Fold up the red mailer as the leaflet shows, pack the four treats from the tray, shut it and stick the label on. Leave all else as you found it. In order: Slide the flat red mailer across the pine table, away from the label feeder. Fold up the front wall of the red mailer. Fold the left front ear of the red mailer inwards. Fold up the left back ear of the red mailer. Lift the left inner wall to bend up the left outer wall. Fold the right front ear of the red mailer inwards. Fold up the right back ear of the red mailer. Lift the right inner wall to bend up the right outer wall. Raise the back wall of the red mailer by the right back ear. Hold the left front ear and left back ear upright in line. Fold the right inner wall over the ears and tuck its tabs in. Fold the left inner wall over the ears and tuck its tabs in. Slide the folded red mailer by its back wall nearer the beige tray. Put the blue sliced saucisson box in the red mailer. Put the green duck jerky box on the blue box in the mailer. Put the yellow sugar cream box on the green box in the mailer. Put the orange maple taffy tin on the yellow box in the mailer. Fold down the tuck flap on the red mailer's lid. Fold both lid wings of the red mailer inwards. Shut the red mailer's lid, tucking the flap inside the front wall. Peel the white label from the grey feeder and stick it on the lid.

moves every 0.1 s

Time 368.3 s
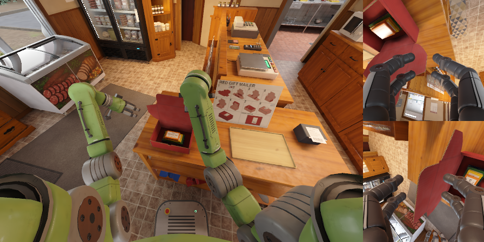C552 R511603365500576564500564424069t518457647i518542646m482542647r482458647e534609275 L433628371546580537426512566030t518523647i518477647m482477647r482523647e433609283 E500552

Re498504505 Le500499501
hold
hold
hold
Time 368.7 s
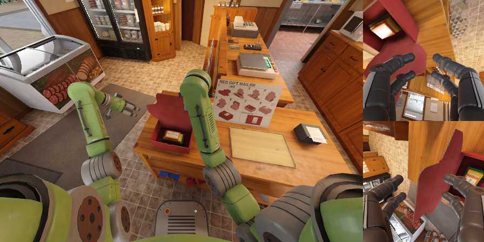C552 R511602365500576564500564424069t518457647i518542646m482542647r482458647e534610276 L433627371546580537426512566030t518523647i518477647m482477647r482523647e433608283 E500552

B498506495
B494517488
B490531479
B487542472
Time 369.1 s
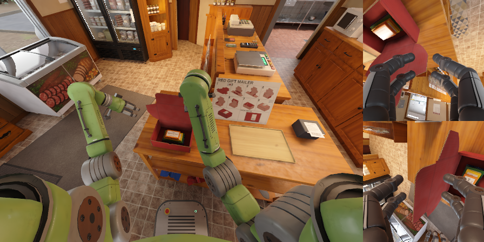C552 R510602365500577564499564423069t518457647i518542646m482542647r482458647e532610276 L432627370546581537425512566030t518523647i518477647m482477647r482523647e432608281 E500552

B484551466
B483555462
B482556461
B484554463
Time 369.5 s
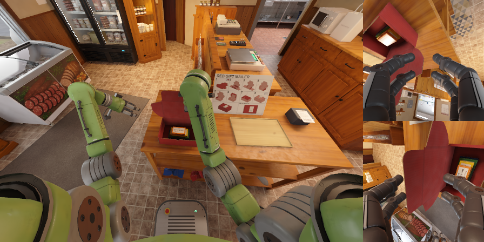C552 R511602365500576565500565424069t518457647i518542646m482542647r482458647e537610278 L433627371547580538426513566030t518523647i518477647m482477647r482523647e436608283 E500552

B485548467
B488539472
B491528480
B495516489
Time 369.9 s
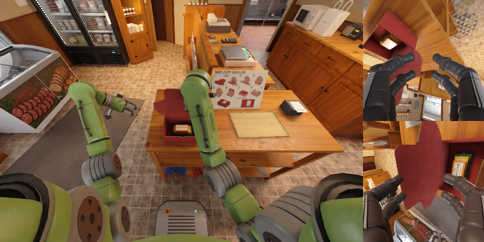C552 R512602366500576565500565424069t518457647i518542646m482542647r482458647e536610277 L434627371547580537426513566030t518523647i518477647m482477647r482523647e436608283 E500552

hold
hold
hold
hold
